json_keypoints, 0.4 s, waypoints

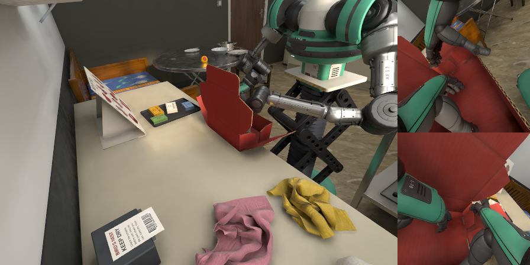R 381 -26 860, 10 8 -99, 95 -31 7, 96, tips 14 -37 106, 21 130 107, 4 131 108, -13 131 104, -31 125 83. L 393 68 816, 1 -1 -100, -31 95 -1, 83, tips 14 3 124, 21 -94 126, 3 -96 125, -12 -97 122, -28 -96 107. Base. Camera 717 743 1298, -18 -82 -54, -96 26 -8
{"right": {"points": [368.9, -35.5, 979.2, 325.7, -8.2, 856.1, 435.7, -44.0, 864.2], "thumb": [13.6, -36.8, 105.6], "index": [20.9, 130.0, 107.2], "middle": [3.5, 130.8, 107.7], "ring": [-12.6, 130.8, 104.3], "little": [-30.9, 125.0, 83.3]}, "left": {"points": [391.5, 69.1, 936.3, 377.1, 117.3, 815.7, 408.7, 19.1, 816.8], "thumb": [14.3, 3.2, 124.4], "index": [20.5, -93.7, 125.8], "middle": [3.1, -96.3, 124.7], "ring": [-12.4, -96.5, 122.0], "little": [-27.6, -95.8, 106.7]}, "base": [0.0, 0.0, 0.000]}

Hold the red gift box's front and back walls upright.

{"right": {"points": [371.9, -33.4, 969.0, 328.4, -6.4, 845.9, 438.2, -43.0, 853.8], "thumb": [22.3, -35.8, 106.4], "index": [20.7, 129.2, 107.9], "middle": [5.0, 126.2, 111.6], "ring": [-12.6, 130.9, 104.2], "little": [-30.3, 124.5, 84.5]}, "left": {"points": [392.4, 69.8, 925.3, 376.5, 118.2, 805.6, 407.1, 22.6, 805.0], "thumb": [15.3, -1.0, 125.5], "index": [20.9, -94.3, 125.7], "middle": [3.6, -95.4, 125.6], "ring": [-12.4, -96.7, 121.9], "little": [-27.5, -97.5, 105.8]}, "base": [-0.2, 0.2, 0.001]}
